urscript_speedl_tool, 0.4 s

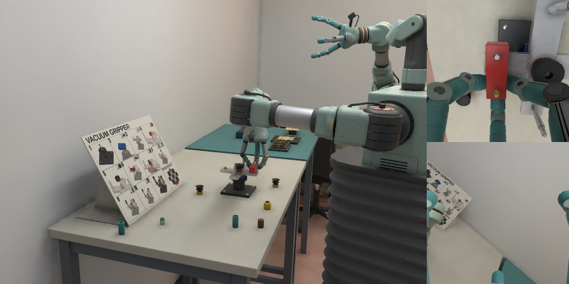R 388 -22 1558, -100 7 6, 5 -12 99, 142, tips 0 -82 147, 71 41 147, -71 41 147. L 157 435 1426, -1 100 -5, -98 -2 -22, 17, tips 0 18 146, 18 -11 146, -10 -5 145. Base. Camera 538, 0 24 97, 100 -1 0

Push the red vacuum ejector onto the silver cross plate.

speedl(in_tool([0.000, 0.000, 0.000, 0.00, 0.00, 0.00]), a=5) # right
rq_move(0) # right
set_thumb([0.000, 0.000, 0.000]) # right
set_index([0.000, 0.000, 0.000]) # right
set_middle([0.000, 0.000, 0.000]) # right
speedl(in_tool([0.001, -0.001, 0.012, 0.00, 0.00, 0.00]), a=5) # left
rq_move(255) # left
set_thumb([0.000, -0.038, -0.024]) # left
set_index([-0.047, 0.026, -0.038]) # left
set_middle([0.045, 0.025, -0.035]) # left
set_base([0.000, 0.000, 0.000])
